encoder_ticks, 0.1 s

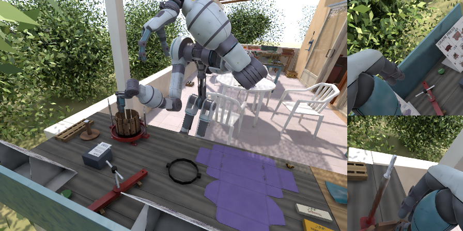R joints 39 -18 0 102 -70 -115 75, 650 -229 195, 13 -13 -98, -24 -97 10, 10, tips 21 42 153, 30 71 155, 6 73 154. L joints 101 42 -48 103 65 -109 47, 693 201 634, 0 0 -100, -100 0 0, 119, tips 21 14 152, 30 -130 154, 6 -130 154. Torso joints 541. Base. Camera 1172 732 743, -66 -57 -49, -67 74 4
2489,1844,2050,3209,1252,739,2897,10,21,42,153,30,71,155,6,73,154,3202,2522,1503,3223,2785,813,2581,119,21,14,152,30,-130,154,6,-130,154,541,0,0,2048

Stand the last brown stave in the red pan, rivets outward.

2515,1823,2063,3221,1214,736,2856,23,21,35,153,30,78,155,6,79,154,3202,2522,1503,3223,2785,813,2580,119,21,14,152,30,-130,154,6,-130,154,541,0,0,2048
